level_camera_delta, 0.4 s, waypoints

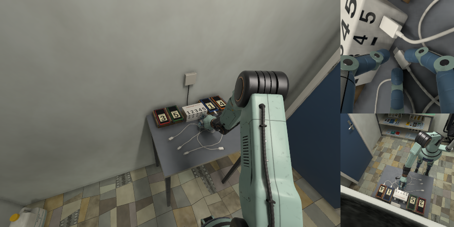R 225 688 628, -23 65 72, 19 76 -62, 24, tips 0 -20 147, 17 10 147, -17 10 147. Base. Camera 713, 0 70 71, 100 0 0

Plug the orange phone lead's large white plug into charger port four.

R496501499500512500501t500500500i500500500m501500500 B500500500
